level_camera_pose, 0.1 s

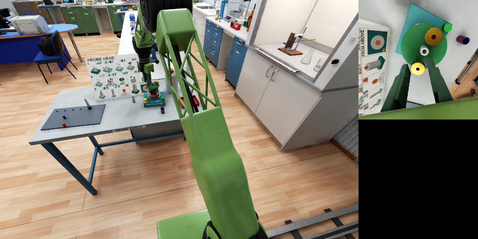R -208 518 903, 0 100 0, 71 0 -70, 33. Base. Camera 679, 0 69 73, 100 0 0
R448630476500600500571500430033 B500500500

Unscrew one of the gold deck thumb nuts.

R448630476500600500544500410033
